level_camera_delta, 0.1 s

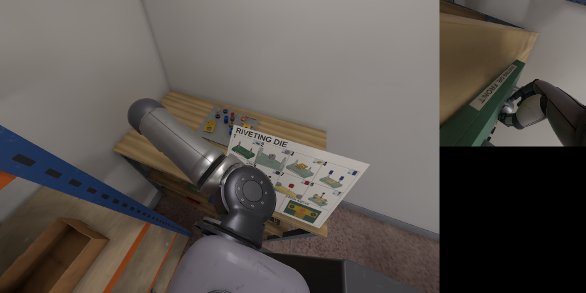R -83 610 360, 32 51 80, -93 0 37, 16, tips 13 19 105, 12 58 106, 5 37 62, -9 34 55. Base. Head -67 55. Camera 648, 0 82 57, 100 0 0

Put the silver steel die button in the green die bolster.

R500500500500500500484t501514496i502487496m500500497r500500497 B500500500
